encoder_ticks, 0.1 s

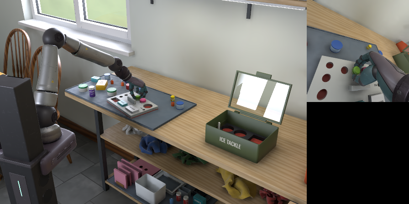R joints -8 32 -36 97 -8 26 44, 564 -230 42, 0 0 -100, 56 -83 0, 23, tips 15 27 124, 24 66 125, 7 65 125, -10 42 58, -22 41 53. Torso joints 596. Base. Camera -1032 -972 879, 83 34 -44, 37 -93 -2
1958,2415,1643,3153,1956,2339,2552,23,15,27,124,24,66,125,7,65,125,-10,42,58,-22,41,53,596,0,0,2048

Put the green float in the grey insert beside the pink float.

1959,2411,1643,3150,1955,2344,2550,32,16,22,124,24,71,125,7,70,125,-10,42,58,-21,41,53,596,0,0,2048
